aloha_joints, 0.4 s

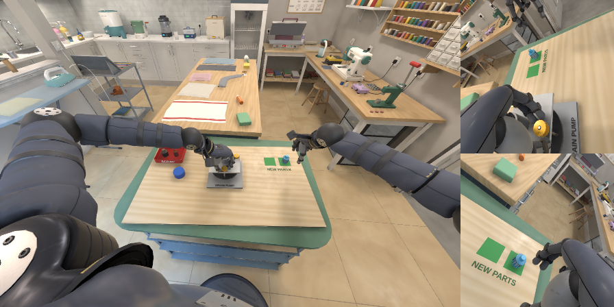R joints 81 25 -89 79 -124 58 -132, 666 -67 163, 0 0 -100, 97 26 0, 59, tips 14 9 124, 24 84 126, 6 83 125, -10 40 66, -21 39 59. L joints 92 63 -113 115 67 -35 24, 499 211 134, 0 0 -100, -78 63 0, 28, tips 15 -25 124, 24 -68 125, 6 -69 125, -10 -40 66, -21 -39 60. Torso joints 795. Base. Head 22 46. Camera 124 31 648, 65 26 -72, 38 -93 0
[1.614, 1.097, -1.978, 2.004, 1.170, -0.610, 0.413, 0.29, 0.015, -0.025, 0.124, 0.024, -0.068, 0.125, 0.006, -0.069, 0.125, -0.010, -0.040, 0.066, -0.021, -0.039, 0.060, 1.407, 0.443, -1.555, 1.384, -2.168, 1.011, -2.308, 0.62, 0.014, 0.009, 0.124, 0.024, 0.084, 0.126, 0.006, 0.083, 0.125, -0.010, 0.040, 0.066, -0.021, 0.039, 0.059, 0.795, 0.000, 0.000, 0.000, 0.385, 0.799]

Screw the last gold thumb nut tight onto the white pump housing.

[1.616, 1.093, -1.981, 1.997, 1.187, -0.609, 0.388, 0.24, 0.015, -0.029, 0.124, 0.024, -0.064, 0.125, 0.006, -0.064, 0.125, -0.010, -0.040, 0.066, -0.021, -0.039, 0.060, 1.407, 0.443, -1.555, 1.384, -2.168, 1.011, -2.307, 0.61, 0.015, 0.009, 0.124, 0.024, 0.084, 0.126, 0.006, 0.084, 0.125, -0.010, 0.040, 0.066, -0.021, 0.039, 0.059, 0.795, 0.000, 0.000, 0.000, 0.386, 0.799]
